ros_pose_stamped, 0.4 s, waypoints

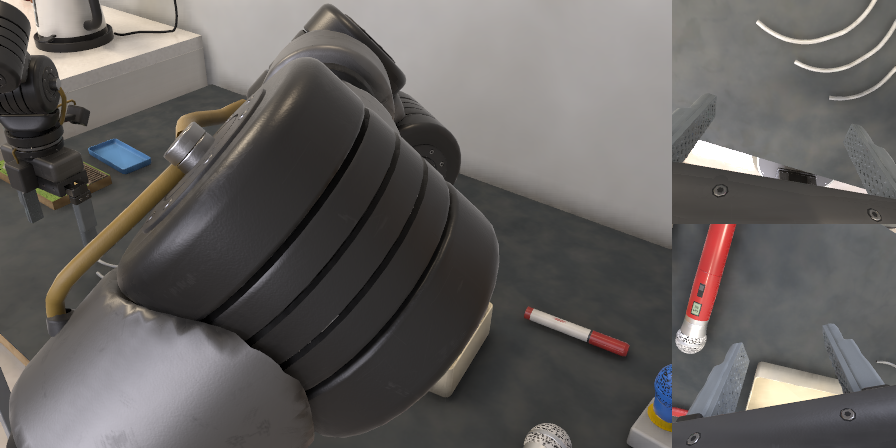R 544 -325 187, 0 0 -100, -51 86 0, 65. L 600 233 106, 0 0 -100, 0 -100 0, 110. Camera 153 -529 619, 70 46 -55, 54 -84 -2
right_pose: {position: {x: 0.5439, y: -0.3247, z: 0.1866}, orientation: {x: 0.265, y: -0.964, z: 0.000, w: 0.001}}
right_gripper: {position: 0.0646}
left_pose: {position: {x: 0.5997, y: 0.2329, z: 0.1062}, orientation: {x: 1.000, y: 0.000, z: -0.001, w: 0.000}}
left_gripper: {position: 0.1100}

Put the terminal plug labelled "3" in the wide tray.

right_pose: {position: {x: 0.5431, y: -0.3246, z: 0.1864}, orientation: {x: 0.654, y: -0.756, z: -0.001, w: 0.001}}
right_gripper: {position: 0.0222}
left_pose: {position: {x: 0.5996, y: 0.2329, z: 0.1061}, orientation: {x: 1.000, y: 0.000, z: -0.001, w: 0.000}}
